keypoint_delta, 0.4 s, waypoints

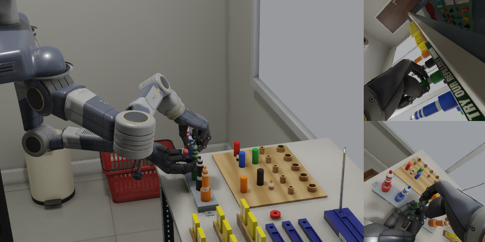R 6 782 1562, 0 100 0, 95 0 31, 6, tips 13 36 124, 23 54 124, 6 60 126, -10 43 56, -22 42 51. L 4 835 1561, 100 5 8, -8 1 100, 12, tips 14 -33 124, 23 -60 125, 6 -61 124, -10 -43 56, -22 -42 51. Base. Camera 905, -2 41 91, 100 4 0

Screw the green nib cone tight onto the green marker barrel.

R501500502508501516495501483t504514496i499496499m500489495r500500500l500500500 L501500501500500489498500513t502481493i498513495m500507497r500501500l501501500 B500500500
